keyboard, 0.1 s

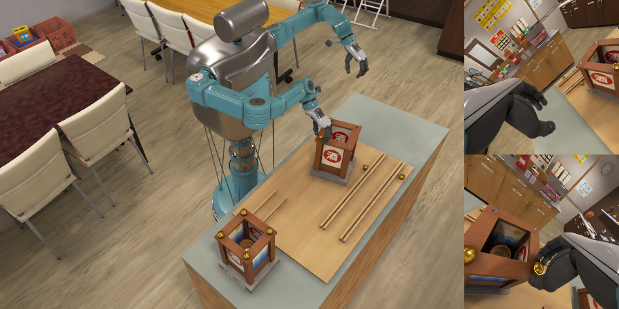R 272 1046 1063, 0 100 0, 56 0 -83, 32, tips 15 24 124, 24 71 126, 6 70 125. L 460 947 1350, -1 100 -1, -73 0 69, 35, tips 15 -22 124, 24 -72 125, 6 -71 125. Base. Camera 2101, -7 73 68, 100 10 0

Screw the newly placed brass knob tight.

R> q12 L> x1
